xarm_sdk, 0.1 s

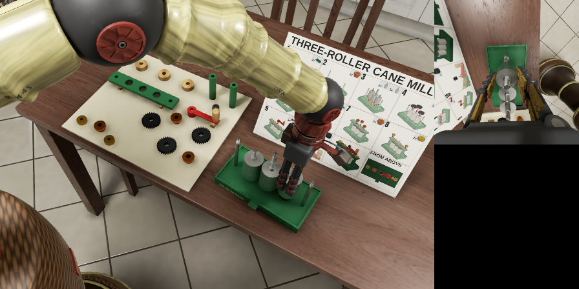R 727 -47 114, 0 0 -100, -88 -48 0, 48. Camera 356 -373 898, 26 51 -82, 90 -44 1
arm.set_servo_cartesian([726.9, -47.4, 114.1, -179.8, 0.2, -61.1])
arm.set_gripper_position(311)

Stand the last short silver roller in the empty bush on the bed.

arm.set_servo_cartesian([726.0, -46.4, 109.4, -179.8, 0.3, -61.1])
arm.set_gripper_position(267)
